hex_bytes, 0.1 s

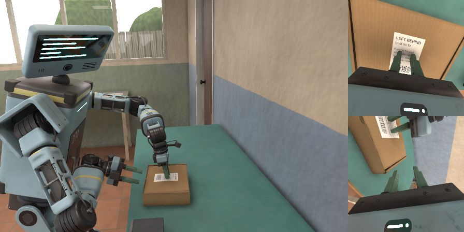R -174 549 1017, 94 34 8, 33 -94 4, 39. L -54 615 1150, 18 98 0, 0 0 -100, 24. Base. Camera 693, -1 27 96, 100 3 0

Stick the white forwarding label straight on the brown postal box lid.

800800800800800800A517FC7FF81A800800800C8C800800800
